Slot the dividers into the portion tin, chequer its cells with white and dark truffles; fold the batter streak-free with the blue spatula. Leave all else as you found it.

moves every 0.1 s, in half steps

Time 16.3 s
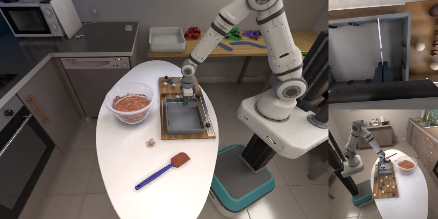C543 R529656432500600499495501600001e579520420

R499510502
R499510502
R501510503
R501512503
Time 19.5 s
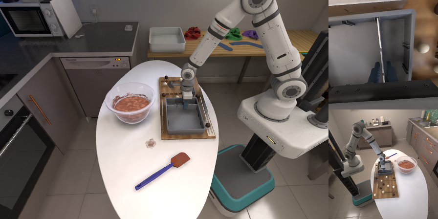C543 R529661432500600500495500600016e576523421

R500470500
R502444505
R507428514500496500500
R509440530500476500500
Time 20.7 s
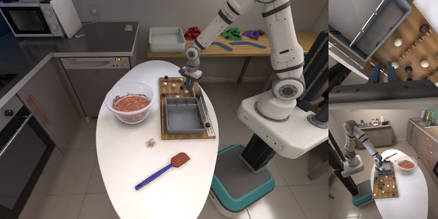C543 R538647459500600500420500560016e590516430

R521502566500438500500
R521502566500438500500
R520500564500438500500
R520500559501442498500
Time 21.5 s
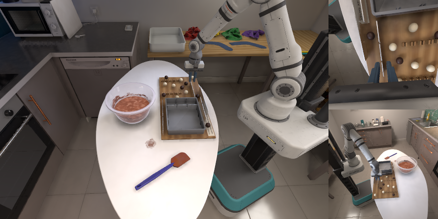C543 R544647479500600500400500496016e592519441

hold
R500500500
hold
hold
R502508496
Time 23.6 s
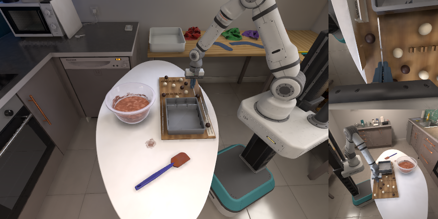C543 R546658478500600500400500496002e587524445

R500414496500502500500
R493424475500518500500
R488456449500538500500
R481486428500554500500
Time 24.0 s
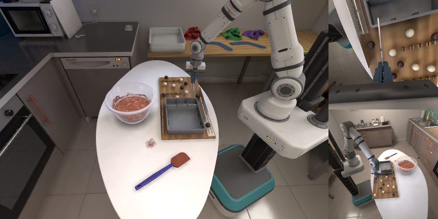C543 R544645471499600500401499513002e594516437

R479500419500560500500
R479506414500562500500
R479506414498564499500
R476506415498564499500
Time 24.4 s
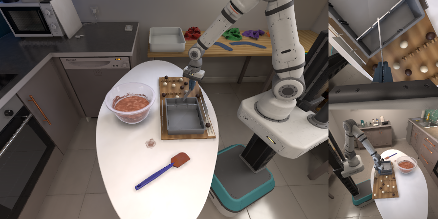C543 R540646453500600500416500555002e592515429

R479506414500564500500
R479508414500564500500
R479506414500566500500
R478508416500566500500
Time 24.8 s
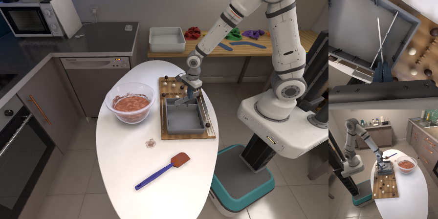C543 R535648436500600501449499586002e589515421

R478506416499564502500
R480506421497558501500
R482504431498552499500
R486504448500540500500
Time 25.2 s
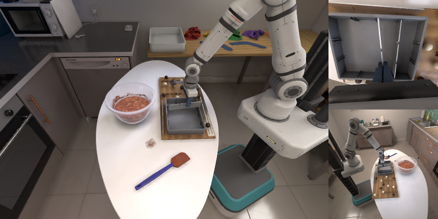C543 R531649420500600500487500599002e586515413

R491502465500526500500
R498500484499514502500
R500500496
hold
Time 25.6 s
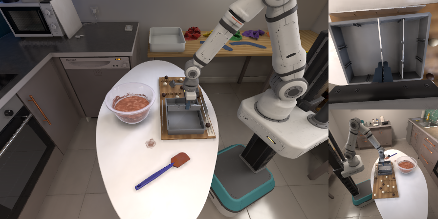C543 R530649417499600500495500600002e585516411

hold
R499500502498500499500
R497500503
R497504503499498497500
R499508502
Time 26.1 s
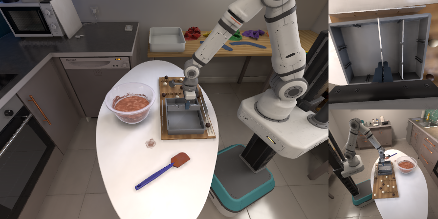C543 R530650417500600500495500600002e584516412

R500510500
R500510500
R501510498
R500510500
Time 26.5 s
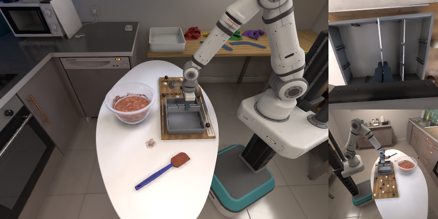C543 R530652417500600500495500600002e583517412

R500498500
hold
R500498500
hold
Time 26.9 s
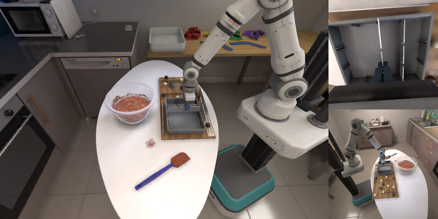C543 R530651417500600500495500600002e583517412

hold
hold
R500492500
R500486500
R500486500
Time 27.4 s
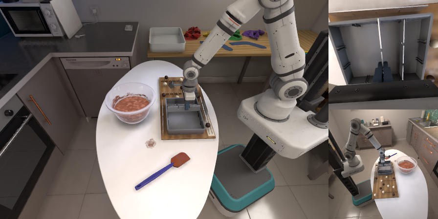C543 R530650417501600500495500600002e584516412

hold
hold
hold
R500502500
R500506500502502501500
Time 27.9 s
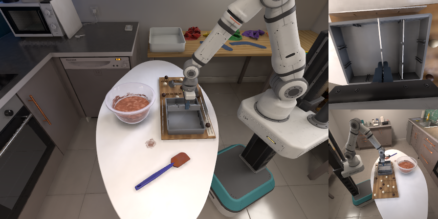C543 R530650417501600500495500600002e584516412

R500508500
R503508499
R502510501
R500510500
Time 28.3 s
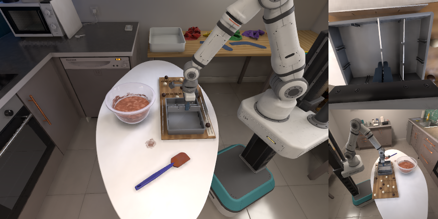C543 R530651417500600500495500600002e583517411

R500510500
R500500500
hold
hold
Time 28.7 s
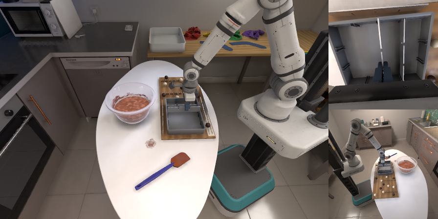C543 R530652417500600500495500600002e583517411

hold
hold
hold
R500490500
R500484500
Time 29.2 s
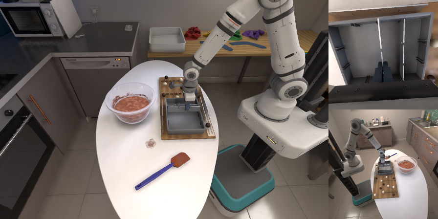C543 R530651417500600500495500600002e583517411

R500486500
hold
hold
hold
R500502500
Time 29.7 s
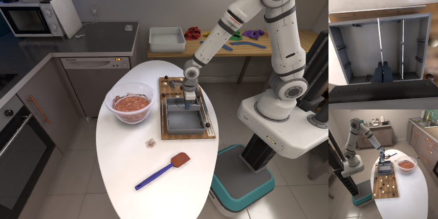C543 R530650417500600500495500600002e584516411

R500506500497500501500
R500510500
R502510501
R502510501
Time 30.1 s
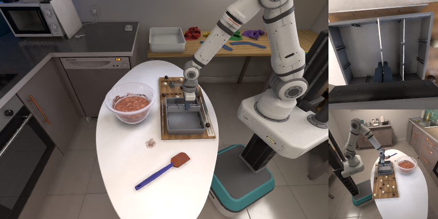C543 R530651417500600499495501600002e583517412

R500510500
R500500500
hold
hold
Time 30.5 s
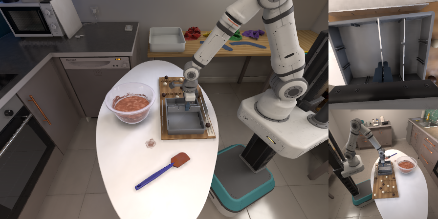C543 R530652417500600499495501600002e583517412

hold
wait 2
R500492500
R500484500
R500486500
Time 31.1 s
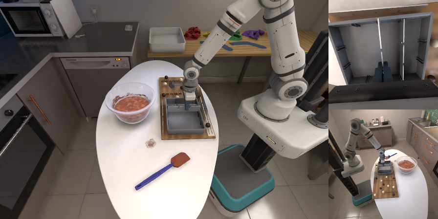C543 R530650417500600499495501600002e584516412

hold
hold
hold
R503502499502500501500
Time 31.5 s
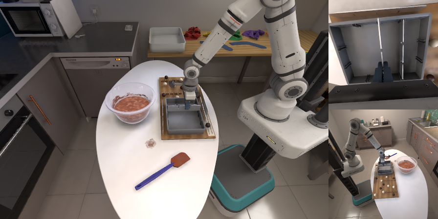C543 R530650417500600499495501600002e584516412

R503506499503500499500
R501508498
R500510500
R499510502
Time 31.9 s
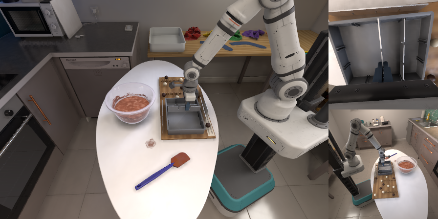C543 R530651417500600500495500600002e583517411

R500510500
R500510500
R501512503
R499498502
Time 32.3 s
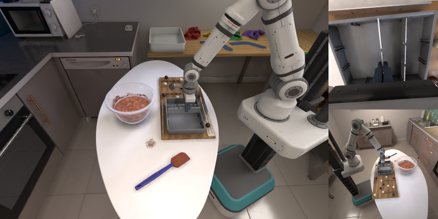C543 R530653417500600500495500600002e582518412

hold
R501494503
hold
hold
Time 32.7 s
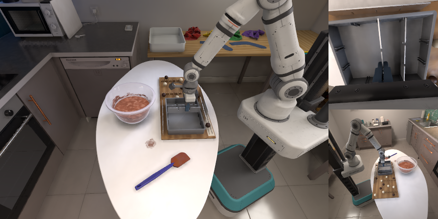C543 R530653417500600500495500600002e582517411

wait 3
R500502500
R500506500
R500508500
R500510500
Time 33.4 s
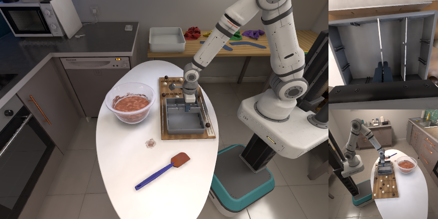C543 R530653417500600500495500600002e581518411

R500510500
R500512500
R499510502
R499510502
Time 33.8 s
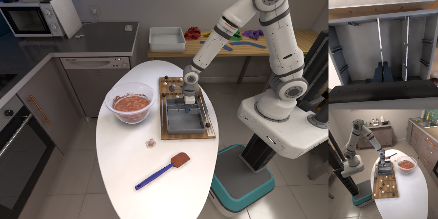C543 R530656417500600500495500600002e580519412

R500500500
hold
hold
hold
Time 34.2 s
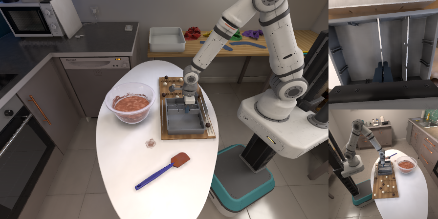C543 R530656417500600500495500600002e580519412

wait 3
R499502502
R499506502499500502500
R500508500
R502510501
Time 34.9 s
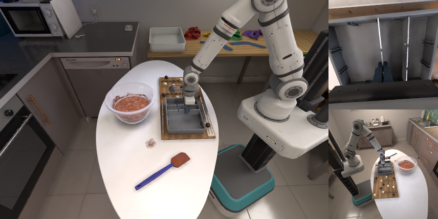C543 R530657417500600500495500600002e579520412

R500510500
R500510500
R500510500
R502510501
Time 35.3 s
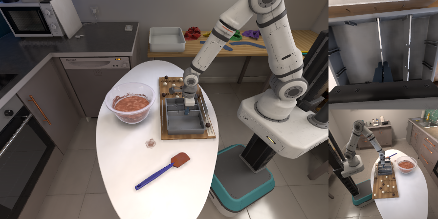C543 R530659417500600500495500600002e577521412

R500510500
R500510500
R500510500
R500510500
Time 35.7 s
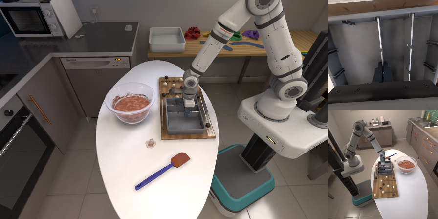C543 R530661417500600500495500600002e576522412

R500510500
R500500500
hold
hold
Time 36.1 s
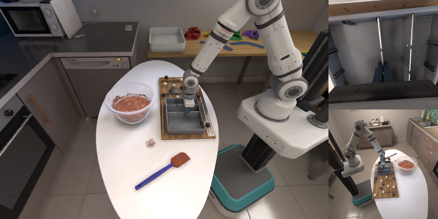C543 R530661417500600500495500600002e576522412

hold
hold
hold
R500500500500500500514
hold
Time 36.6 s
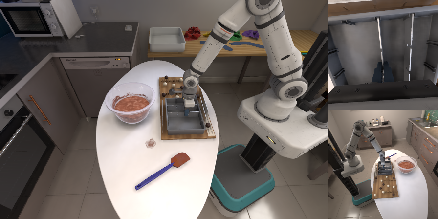C543 R530661417500600500495500600009e576522412

hold
hold
R500498500
R500486500
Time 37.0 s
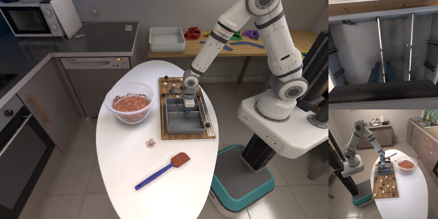C543 R530661417500600500495500600016e576522412

R502470501
R505442504
R509422509500498500500
R514434513500480500500
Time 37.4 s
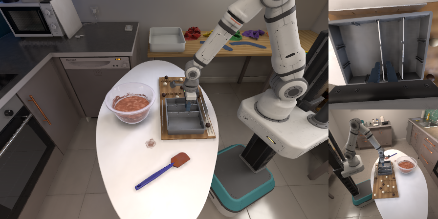C543 R531648418499600500494500600016e584516412

R520464515500458500497
R523488517498444499500
R528494521500440500500
R533498525500438500500
